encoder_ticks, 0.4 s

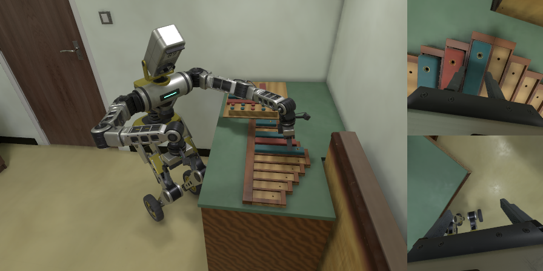R joints 101 42 -91 85 -82 97 -137, 502 -229 899, 0 0 -100, 0 -100 0, 110. L joints 86 19 -65 33 -120 93 52, 648 285 843, 13 11 -99, 65 -76 0, 46. Torso joints 268. Base. Camera 1179 -609 1652, -64 48 -60, 64 77 -7
3200,2530,1014,3011,1112,3157,487,110,3026,2264,1304,2426,688,3106,2635,46,268,0,0,2048

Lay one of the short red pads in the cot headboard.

3200,2530,1014,3011,1112,3157,486,110,2986,2488,1340,2758,757,3203,2608,46,268,0,0,2048
